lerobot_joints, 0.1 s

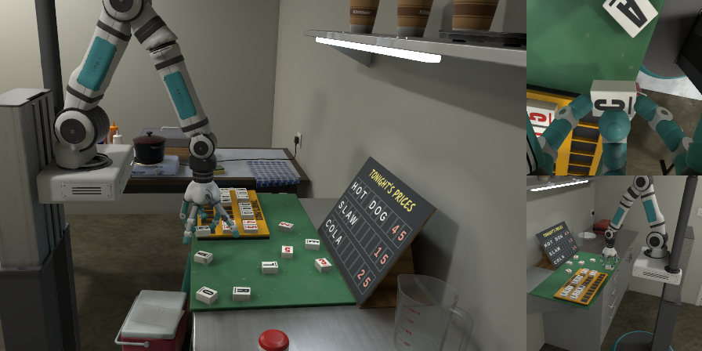R joints 10 17 141 0 22 -149, 386 -56 80, 0 0 -100, -76 65 0, 95, tips 0 -119 127, 112 -36 129, 16 21 147, 13 -17 93, -26 -11 148. Torso joints 806. Base. Camera 365 -1251 653, 15 93 -32, 99 -14 5
{"j1.pos": 10.0, "j2.pos": 16.8, "j3.pos": 140.7, "j4.pos": 0.2, "j5.pos": 22.4, "j6.pos": -149.4, "grip.pos": 60, "thumb_x.pos": 0.0, "thumb_y.pos": -118.6, "thumb_z.pos": 127.3, "index_x.pos": 111.5, "index_y.pos": -36.2, "index_z.pos": 129.3, "middle_x.pos": 16.1, "middle_y.pos": 21.5, "middle_z.pos": 146.6, "ring_x.pos": 12.6, "ring_y.pos": -17.1, "ring_z.pos": 93.1, "little_x.pos": -26.2, "little_y.pos": -10.5, "little_z.pos": 147.5, "t1.pos": 806.0, "forward.pos": 0.0, "left.pos": 0.0, "turn_left.pos": 0.0}

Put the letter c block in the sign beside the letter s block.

{"j1.pos": 9.8, "j2.pos": 16.6, "j3.pos": 140.7, "j4.pos": 0.1, "j5.pos": 22.7, "j6.pos": -148.7, "grip.pos": 51, "thumb_x.pos": 0.0, "thumb_y.pos": -118.1, "thumb_z.pos": 127.3, "index_x.pos": 111.7, "index_y.pos": -36.4, "index_z.pos": 129.7, "middle_x.pos": 6.8, "middle_y.pos": 13.3, "middle_z.pos": 141.4, "ring_x.pos": 12.7, "ring_y.pos": -16.5, "ring_z.pos": 93.4, "little_x.pos": -16.5, "little_y.pos": -4.8, "little_z.pos": 143.0, "t1.pos": 806.0, "forward.pos": 0.0, "left.pos": 0.0, "turn_left.pos": 0.0}
